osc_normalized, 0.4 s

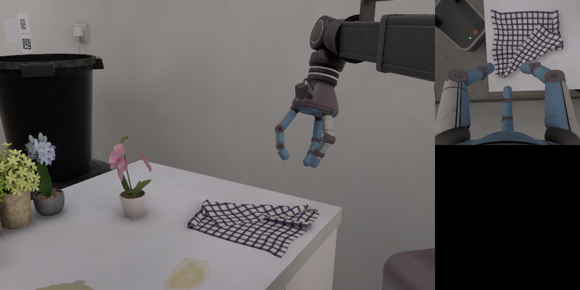R 686 48 1105, -22 29 -93, 95 29 -13, 52, tips 0 -34 147, 29 17 146, -29 17 147. Camera -77 369 1367, 94 -18 -28, -19 -98 0

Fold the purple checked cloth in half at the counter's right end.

[-0.134, 0.543, -0.019, -0.082, -0.010, 0.062, -0.49, 0.000, -0.142, 0.001, 0.124, 0.070, 0.001, -0.124, 0.067, 0.001]
